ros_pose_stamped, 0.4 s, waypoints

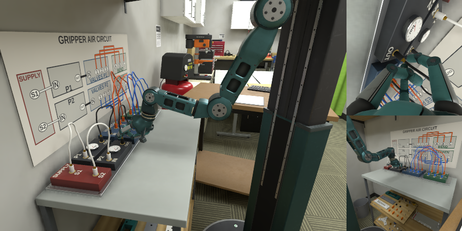R 546 -261 934, 70 -38 -60, 51 -31 80, 24, tips 0 30 107, 14 8 149, -14 8 148. Base. Camera 588 579 1350, -29 -89 -36, -95 31 0
pose: {position: {x: 0.5455, y: -0.2610, z: 0.9342}, orientation: {x: 0.775, y: 0.447, z: 0.236, w: 0.380}}
gripper: {position: 0.0242}
thumb: {thumb_x: 0.0000, thumb_y: 0.0296, thumb_z: 0.1066}
index: {index_x: 0.0137, index_y: 0.0079, index_z: 0.1487}
middle: {middle_x: -0.0138, middle_y: 0.0079, middle_z: 0.1485}
base: {forward: 0.0000, left: 0.0000, turn_left: 0.000}

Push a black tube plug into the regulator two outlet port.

pose: {position: {x: 0.5433, y: -0.2599, z: 0.9330}, orientation: {x: 0.776, y: 0.447, z: 0.235, w: 0.378}}
gripper: {position: 0.0286}
thumb: {thumb_x: 0.0000, thumb_y: 0.0296, thumb_z: 0.1046}
index: {index_x: 0.0162, index_y: 0.0095, index_z: 0.1520}
middle: {middle_x: -0.0163, middle_y: 0.0095, middle_z: 0.1517}
